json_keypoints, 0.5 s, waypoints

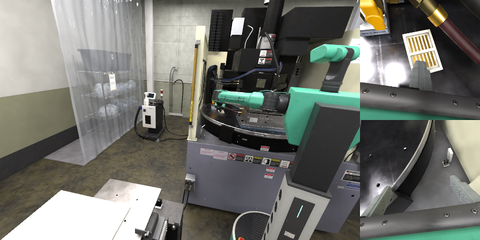R 549 -249 1110, 70 17 -69, 16 -98 -8, 110. L 718 685 1046, 64 -1 -77, -3 -100 -1, 0. Base. Camera -1020 323 1544, 83 43 -35, 47 -88 5
{"right": {"points": [464.3, -269.3, 1192.4, 538.3, -184.6, 1115.1, 559.3, -312.5, 1104.3]}, "left": {"points": [641.2, 686.5, 1138.1, 717.3, 675.1, 1045.5, 717.9, 695.0, 1045.7]}, "base": [0.0, 0.0, 0.000]}

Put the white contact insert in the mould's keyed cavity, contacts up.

{"right": {"points": [464.2, -269.3, 1192.3, 538.3, -184.6, 1115.1, 559.2, -312.4, 1104.3]}, "left": {"points": [525.3, 746.8, 1145.1, 601.4, 735.3, 1052.5, 602.0, 755.3, 1052.6]}, "base": [0.2, -0.2, 0.000]}
